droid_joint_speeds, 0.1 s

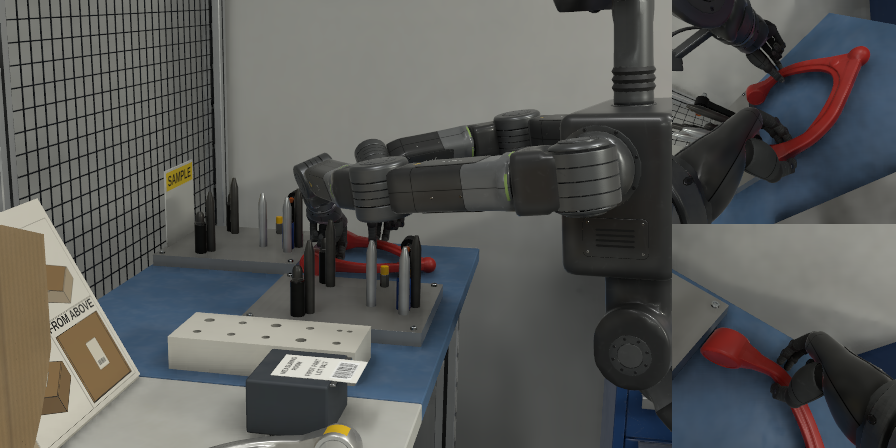R joints 88 29 -95 66 -124 96 -60, 617 -302 28, 4 2 -100, 16 -99 -1, 29, tips 15 24 124, 23 69 125, 6 67 125, -10 40 66, -22 39 59. L joints 85 -1 -87 42 102 -52 -39, 613 -98 31, 4 1 -100, -28 96 0, 27, tips 15 -26 124, 24 -65 126, 6 -71 126, -10 -40 66, -21 -39 59. Torso joints 254. Base. Camera -328 1572 562, 48 -85 -23, -87 -49 0

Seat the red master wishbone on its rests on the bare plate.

[0.00, 0.00, 0.00, 0.00, 0.00, 0.00, 0.00, 0.75, 0.000, -0.046, 0.001, 0.000, -0.011, 0.000, 0.000, -0.014, 0.000, 0.000, 0.000, 0.000, 0.000, 0.000, 0.000, 0.00, 0.00, 0.00, 0.00, 0.00, 0.00, 0.00, 0.78, 0.000, 0.000, 0.000, 0.000, 0.018, 0.000, 0.000, 0.000, 0.000, 0.000, 0.000, 0.000, 0.000, 0.000, 0.000, 0.000, 0.000, 0.000, 0.00]
